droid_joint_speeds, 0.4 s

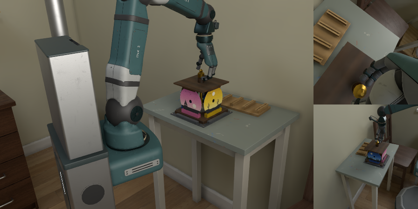R joints -21 9 104 67 107, 474 185 191, -4 60 -80, 5 -80 -60, 37, tips 15 21 124, 24 73 125, 6 72 125. Torso joints 475. Base. Camera -214 -798 565, 40 83 -39, 89 -46 -6

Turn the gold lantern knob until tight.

[0.04, 0.21, -0.28, 0.07, -1.89, 0.63, 0.000, 0.000, 0.000, 0.000, 0.000, 0.000, 0.000, 0.000, 0.000, 0.000, 0.000, 0.000, 0.000]
